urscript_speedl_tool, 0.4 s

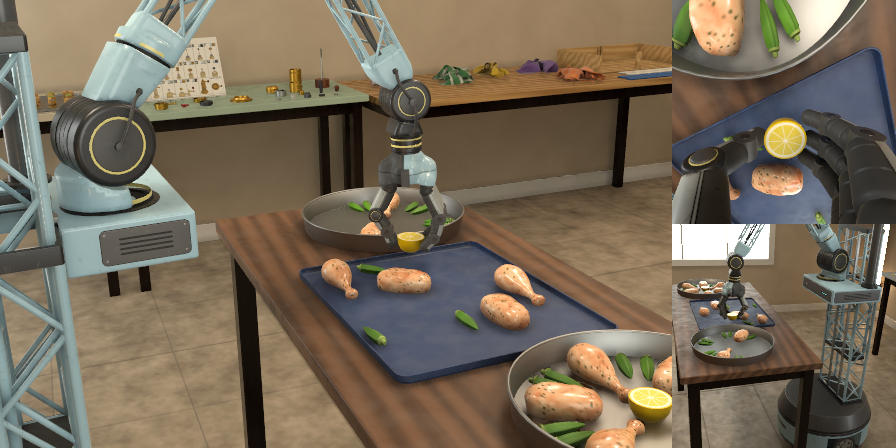R 131 538 1540, 3 100 0, 99 -3 -14, 47, tips 0 -35 175, 30 31 177, 0 35 178, -30 32 177. Base. Camera 604, -1 31 95, 100 3 0

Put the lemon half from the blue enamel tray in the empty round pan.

speedl(in_tool([0.163, -0.048, -0.090, 0.01, 0.00, 0.32]), a=5)
rq_move(201)
set_thumb([0.000, 0.000, 0.000])
set_index([0.000, 0.000, 0.000])
set_middle([0.000, 0.000, 0.000])
set_ring([0.000, 0.000, 0.000])
set_base([0.000, 0.000, 0.000])
